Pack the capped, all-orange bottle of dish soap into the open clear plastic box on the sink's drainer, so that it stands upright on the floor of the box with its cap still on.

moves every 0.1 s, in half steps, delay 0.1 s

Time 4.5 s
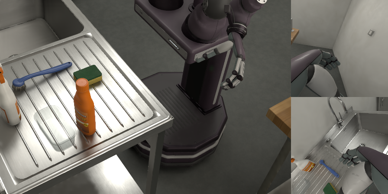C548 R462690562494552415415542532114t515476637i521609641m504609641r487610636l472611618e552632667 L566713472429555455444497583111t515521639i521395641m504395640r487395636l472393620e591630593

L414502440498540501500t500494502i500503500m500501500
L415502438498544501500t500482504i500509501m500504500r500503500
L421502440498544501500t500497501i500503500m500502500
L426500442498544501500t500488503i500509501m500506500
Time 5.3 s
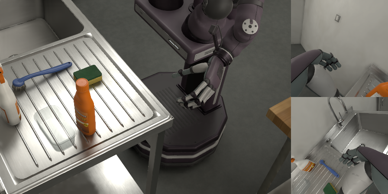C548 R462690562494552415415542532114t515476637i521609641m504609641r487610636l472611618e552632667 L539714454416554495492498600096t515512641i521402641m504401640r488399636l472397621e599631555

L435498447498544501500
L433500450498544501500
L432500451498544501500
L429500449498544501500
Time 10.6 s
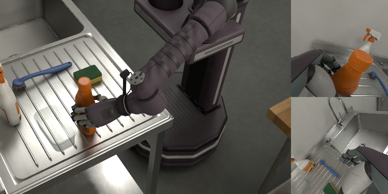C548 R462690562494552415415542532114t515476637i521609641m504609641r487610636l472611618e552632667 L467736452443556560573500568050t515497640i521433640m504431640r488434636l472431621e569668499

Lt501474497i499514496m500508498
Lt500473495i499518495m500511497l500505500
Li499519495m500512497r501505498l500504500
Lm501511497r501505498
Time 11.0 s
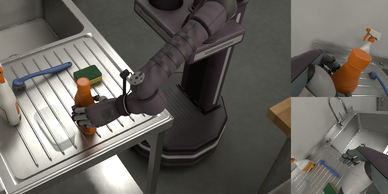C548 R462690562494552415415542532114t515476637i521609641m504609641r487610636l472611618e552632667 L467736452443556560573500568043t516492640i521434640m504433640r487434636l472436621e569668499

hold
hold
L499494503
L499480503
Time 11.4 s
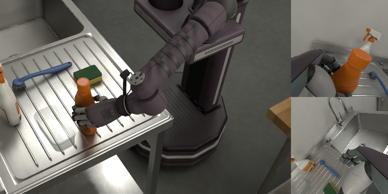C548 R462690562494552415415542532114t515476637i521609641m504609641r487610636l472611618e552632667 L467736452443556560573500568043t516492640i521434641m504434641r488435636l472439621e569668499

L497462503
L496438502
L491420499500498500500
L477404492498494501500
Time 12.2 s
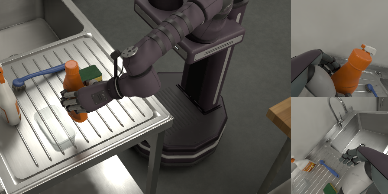C548 R462690562494552415415542532114t515476637i521609641m504609641r487610636l472611618e552632667 L459715449441556558570500571043t515492640i520435641m504434641r488435636l472439621e565663504

L424490473
L437502479498496501500
L450504484498496501500
L470502491
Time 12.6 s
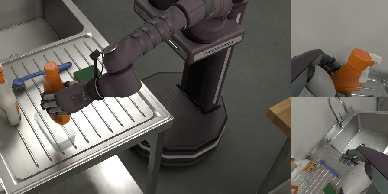C548 R462690562494552415415542532114t515476637i521609641m504609641r487610636l472611618e552632667 L446714444440556556568500573043t515492640i520435641m504434641r488434636l472439621e554670502

L486498497
hold
Lr500504499
hold
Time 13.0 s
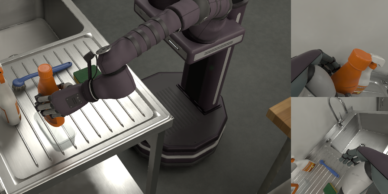C548 R462690562494552415415542532114t515476637i521609641m504609641r487610636l472611618e552632667 L443715443439556556567500574043t515492640i520435641m504434641r488434636l472439621e550674502

hold
L501512502
L501530502502500499500
L501550502
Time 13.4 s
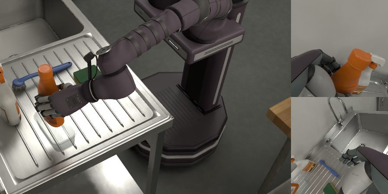C548 R462690562494552415415542532114t515476637i521609641m504609641r487610636l472611618e552632667 L443717443439556556567500574043t515492640i520435641m504433641r487434636l472439621e550674502

L499558503
L499560503
L501556502
L503548501
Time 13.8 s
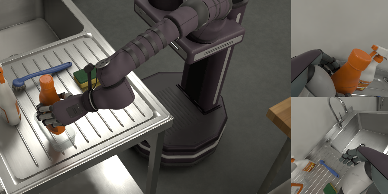C548 R462690562494552415415542532114t515476637i521609641m504609641r487610636l472611618e552632667 L442726442439556556567499574043t515492640i520435641m504433641r487434636l472439621e550677500

L502538504
L502528504
L502520504
hold
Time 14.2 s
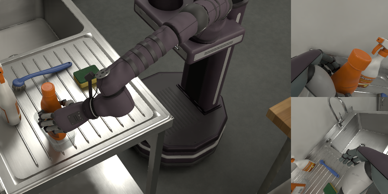C548 R462690562494552415415542532114t515476637i521609641m504609641r487610636l472611618e552632667 L442734442439556556567499574043t515492640i520435641m504433641r487434636l472439621e550681498

L502502504
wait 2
Lt500486498i500509497m500506498r500502500
L504496500t499500500i500501500m500501500r500501500
L510490494t500502500i500498500m500498500r500498500l500498500
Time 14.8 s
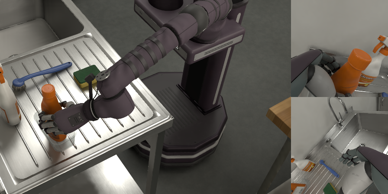C548 R462690562494552415415542532114t515476637i521609641m504609641r487610636l472611618e552632667 L442735442439556556567499574044t515492640i521434641m504433641r487434636l472439621e550681498

L518482486t500504500i500496500m500496500r500496500l500495500
L531470476t500509499i500485499m500487499r500489499l501489500
L543462467t500521499i500473499m500479500r501480500l500469500
L554452458497500499500t500521499i500471499m500473499r501475500l500469501
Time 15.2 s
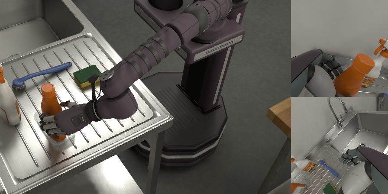C548 R462690562494552415415542532114t515476637i521609641m504609641r487610636l472611618e552632667 L447731438439556556567499574070t515504640i521418641m504420641r487422636l473425622e551681497

L560444451496500495500t500512500i500482500m500481500l500474499
L561442449495500493500t500502500i500494500r500487499
L556444453495500493500l500495499
L548452460496500495500
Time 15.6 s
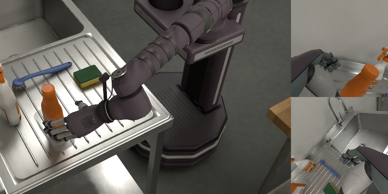C548 R462690562494552415415542532114t515476637i521609641m504609641r487610636l472611618e552632667 L456723430440559555567499574100t515516640i521401641m504401641r488402636l473399621e553681497

L541460468496500495500
L528472480
hold
hold
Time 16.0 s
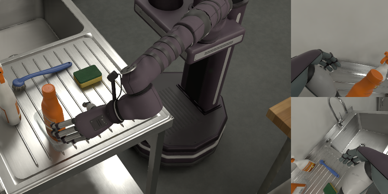C548 R462690562494552415415542532114t515476637i521609641m504609641r487610636l472611618e552632667 L462717424442561553567499574099t515515640i521401641m504401641r488400636l473398621e552684496

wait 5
L500496504
hold
hold
L499498503
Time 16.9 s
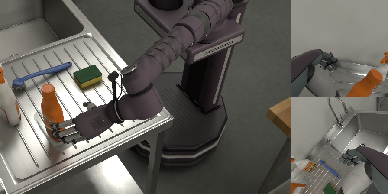C548 R462690562494552415415542532114t515476637i521609641m504609641r487610636l472611618e552632667 L462717424442561553567499574099t515515640i521401641m504401641r488400636l473398621e552685496

hold
hold
hold
hold
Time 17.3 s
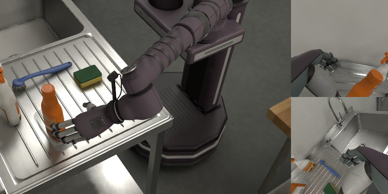C548 R462690562494552415415542532114t515476637i521609641m504609641r487610636l472611618e552632667 L462717424442561553567499574099t515515640i521401641m504401641r488400636l473398621e551685496

hold
hold
hold
hold
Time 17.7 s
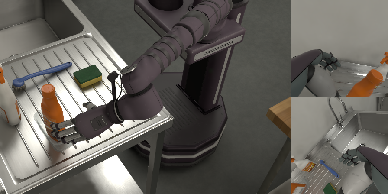C548 R462690562494552415415542532114t515476637i521609641m504609641r487610636l472611618e552632667 L462717424442561553567499574099t515515640i521401641m504401641r488400636l473398621e551685496

hold
hold
hold
hold
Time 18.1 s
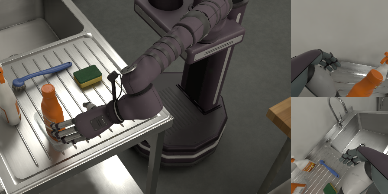C548 R462690562494552415415542532114t515476637i521609641m504609641r487610636l472611618e552632667 L462717424442561553567499574099t515515640i521401641m504401641r488400636l473398621e551685496

done
